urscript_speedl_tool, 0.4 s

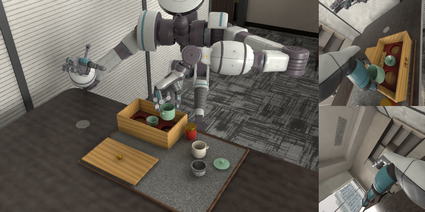R -318 611 1223, 72 -14 -68, -67 -41 -62, 119, tips 21 -14 152, 30 130 154, 6 130 155. L 3 815 1217, 5 96 -26, 98 1 20, 41, tips 21 -16 153, 21 -99 155, 9 -55 79. Camera 1760, -2 55 83, 100 4 0

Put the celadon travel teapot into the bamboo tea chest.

speedl(in_tool([0.000, 0.000, 0.000, 0.00, 0.00, 0.00]), a=5) # right
rq_move(0) # right
set_thumb([0.000, 0.000, 0.000]) # right
set_index([0.000, 0.000, 0.000]) # right
set_middle([0.000, 0.000, 0.000]) # right
speedl(in_tool([0.016, -0.002, 0.042, 0.01, 0.00, 0.01]), a=5) # left
rq_move(200) # left
set_thumb([0.000, 0.000, 0.000]) # left
set_index([0.000, 0.000, 0.000]) # left
set_middle([0.000, 0.000, 0.000]) # left
